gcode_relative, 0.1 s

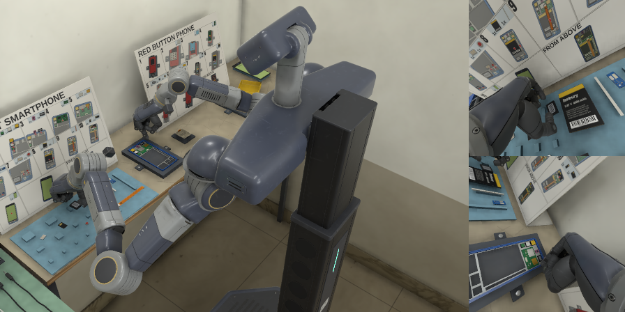R 575 -46 45, 0 0 -100, 77 64 0, 0, tips 21 44 80, 17 47 124, 6 44 74, -10 40 66, -22 39 60. L 533 296 22, 0 0 -100, -99 -15 0, 18, tips 17 -24 107, 17 -70 107, 7 -44 74, -10 -40 66, -22 -39 60. Base. Camera -434 849 1078, 45 -62 -64, -79 -61 4

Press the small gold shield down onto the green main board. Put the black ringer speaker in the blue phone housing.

T1 G91 G1 X-2.1 Y2.9 Z-3.1
T2 G91 G1 X0.4 Y-1.7 Z-4.5 A0.0 B0.0 C0.0 S18.0
